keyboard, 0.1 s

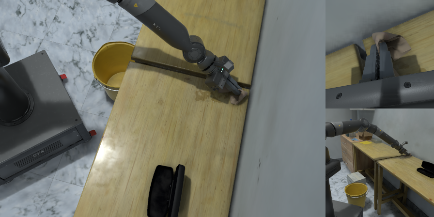R 276 992 514, 73 59 -35, -43 -1 -90, 3. Camera 1700, 2 91 41, 100 -2 0

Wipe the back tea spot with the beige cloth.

> r5 x3
